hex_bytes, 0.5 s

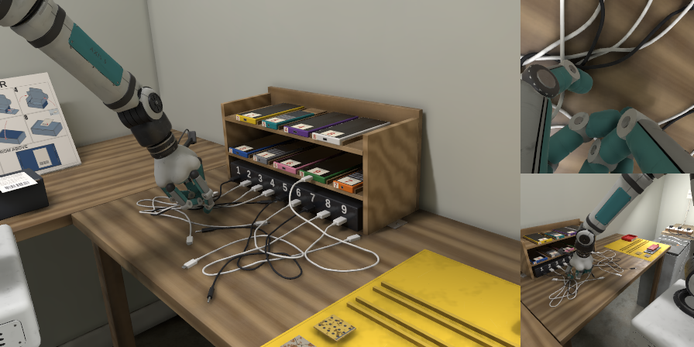R -161 434 1007, 34 92 17, 26 8 -96, 30, tips 0 -35 146, -21 7 90, 12 16 146, 14 2 115, 10 -8 116. Base. Camera 459, -2 34 94, 100 7 0

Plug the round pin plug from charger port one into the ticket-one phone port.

9AD714880682654A6BC5E8007FB7C6800800800800800800800800800800800800800800800
